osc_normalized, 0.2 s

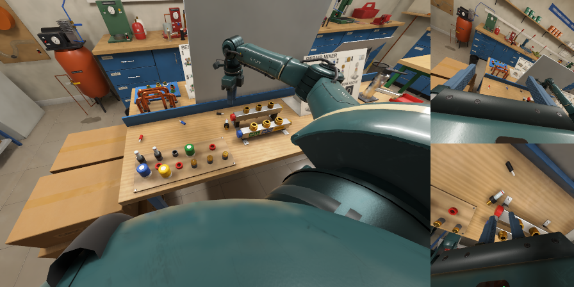R 524 -442 147, -4 -6 -100, 44 -90 3, 28. L 406 194 509, 88 -42 -23, -36 -90 25, 110. Base. Head -35 50. Camera 93 -45 519, 53 -37 -76, -58 -82 0

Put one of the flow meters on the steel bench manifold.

[0.052, 0.005, -0.044, -0.017, 0.018, -0.351, 0.49, 0.000, 0.000, 0.000, 0.000, 0.000, 0.000, -1.00, 0.000, 0.000, 0.000, 0.000, 0.000]
